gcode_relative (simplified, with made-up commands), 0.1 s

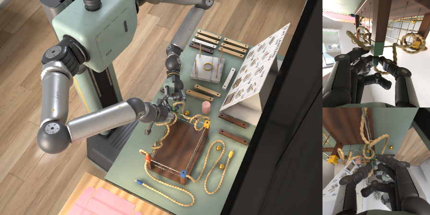R 410 -69 178, -10 53 -84, -98 -19 -1, 13, tips 0 -19 145, 23 11 147, 0 11 147, -23 -21 97. L 412 1 136, 59 -81 -5, 81 59 -3, 11, tips 0 14 144, 23 -24 146, 0 -14 149, -23 22 97. Base. Camera 905 -639 1442, -35 39 -85, 81 59 -6

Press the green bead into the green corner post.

T1 G91 G1 X0.0 Y0.0 Z0.0 A0.0 B0.0 C0.0 S13.0
T2 G91 G1 X0.0 Y0.0 Z-0.5 A0.0 B0.0 C0.0 S0.0
